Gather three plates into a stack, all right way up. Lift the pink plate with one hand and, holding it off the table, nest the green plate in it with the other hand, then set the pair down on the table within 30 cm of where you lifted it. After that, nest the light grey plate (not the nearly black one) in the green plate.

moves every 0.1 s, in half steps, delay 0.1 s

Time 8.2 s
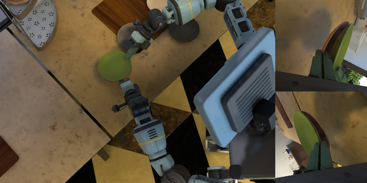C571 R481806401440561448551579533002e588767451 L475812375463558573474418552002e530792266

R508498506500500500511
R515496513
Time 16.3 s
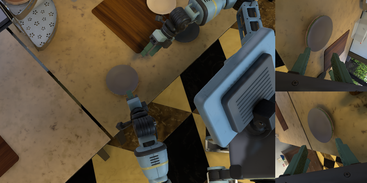C571 R504799401437566459555575537060e608771454 L486802352475563573475423558045e526790243

hold
R500500500
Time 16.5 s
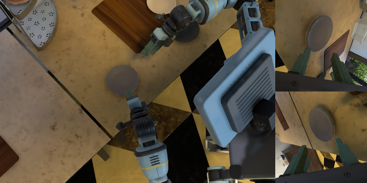C571 R504797402438566459555575537060e609771454 L486802352475563573475423558045e526790243

hold
hold
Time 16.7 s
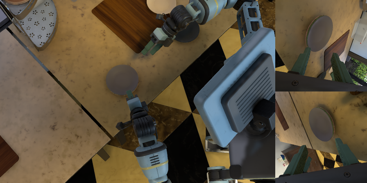C571 R504797402437566459555575537060e609771454 L486802352475563573475423558045e526790243

hold
hold
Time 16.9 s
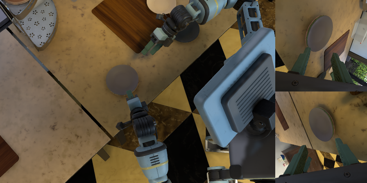C571 R504797402437566459555575537060e609771454 L486802352475563573475423558045e526790243

hold
hold
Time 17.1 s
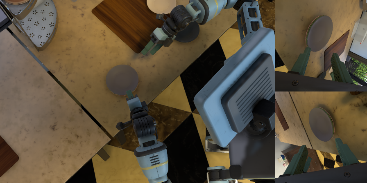C571 R504797402437566459555575537060e609771454 L486802352475563573475423558045e526790243

done
